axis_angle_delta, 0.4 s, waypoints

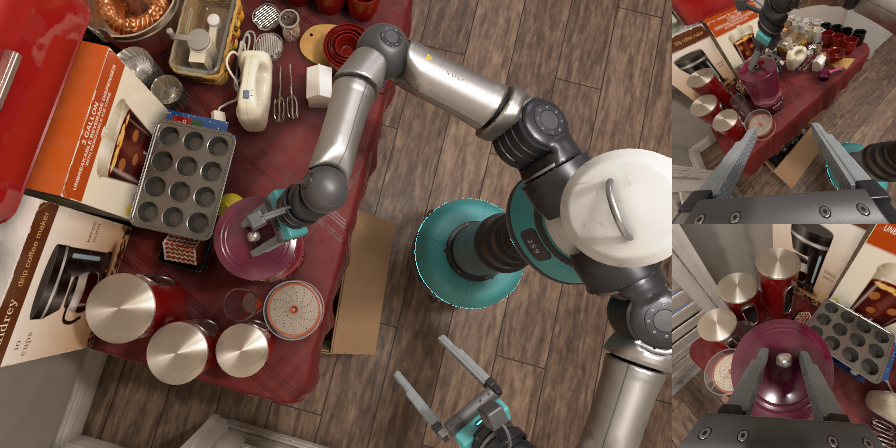R 533 -273 272, 63 -11 -77, -17 -98 0, 45. L 382 52 367, 14 -74 -66, -99 -12 -7, 80. Camera 447 -111 1100, -7 -13 -99, -87 50 0

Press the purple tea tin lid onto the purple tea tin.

right position: -4.2 0.7 6.7; rotation: -0.39 -0.91 0.15 0.3; gripper: 5.9
left position: 0.0 0.0 0.0
